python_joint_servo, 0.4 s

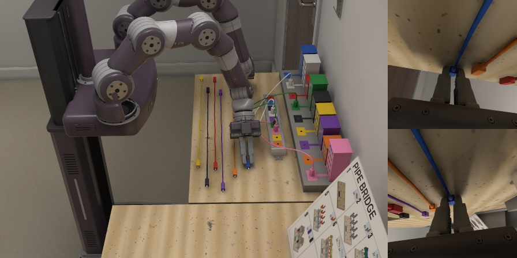R joints -22 45 38 76 123 -54 -24, 449 -196 20, 6 -71 -71, 100 8 0, 11. L joints -7 48 30 85 111 -50 -21, 449 305 19, 0 72 -69, -100 0 0, 13. Torso joints 698. Base. Camera 364 -1375 1049, -5 79 -61, 100 3 -5
right.servo_j([-0.381, 0.785, 0.659, 1.331, 2.153, -0.946, -0.427])
right.gripper.move(0.011)
left.servo_j([-0.115, 0.841, 0.525, 1.491, 1.936, -0.873, -0.366])
left.gripper.move(0.013)
torso.move(0.698)
base.move(0.000, 0.000, 0.000)

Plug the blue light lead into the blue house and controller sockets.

right.servo_j([-0.389, 0.755, 0.670, 1.351, 2.144, -0.929, -0.404])
right.gripper.move(0.000)
left.servo_j([-0.110, 0.818, 0.531, 1.506, 1.928, -0.858, -0.350])
left.gripper.move(0.000)
